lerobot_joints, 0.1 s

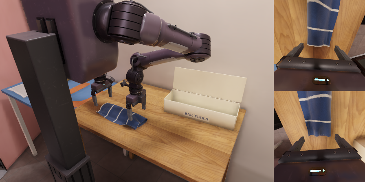R joints 66 25 -110 112 -69 -31 83, 280 -64 78, 0 0 -100, 100 3 0, 108. L joints 66 53 -112 122 -60 -34 65, 271 187 80, 0 0 -100, -100 -3 0, 110. Torso joints 928. Base. Camera -359 -604 659, 68 56 -48, 62 -78 -5
{"right_j1.pos": 66.0, "right_j2.pos": 25.4, "right_j3.pos": -109.7, "right_j4.pos": 111.5, "right_j5.pos": -69.2, "right_j6.pos": -31.3, "right_j7.pos": 82.5, "right_grip.pos": 98, "left_j1.pos": 65.5, "left_j2.pos": 53.0, "left_j3.pos": -111.6, "left_j4.pos": 122.0, "left_j5.pos": -60.1, "left_j6.pos": -33.8, "left_j7.pos": 64.5, "left_grip.pos": 100, "t1.pos": 928.4, "forward.pos": 0.0, "left.pos": 0.0, "turn_left.pos": 0.0}

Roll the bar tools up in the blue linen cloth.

{"right_j1.pos": 66.0, "right_j2.pos": 25.4, "right_j3.pos": -109.8, "right_j4.pos": 111.5, "right_j5.pos": -69.1, "right_j6.pos": -31.3, "right_j7.pos": 82.4, "right_grip.pos": 100, "left_j1.pos": 65.5, "left_j2.pos": 53.1, "left_j3.pos": -111.7, "left_j4.pos": 121.9, "left_j5.pos": -60.0, "left_j6.pos": -33.7, "left_j7.pos": 64.4, "left_grip.pos": 100, "t1.pos": 928.4, "forward.pos": 0.0, "left.pos": 0.0, "turn_left.pos": 0.0}
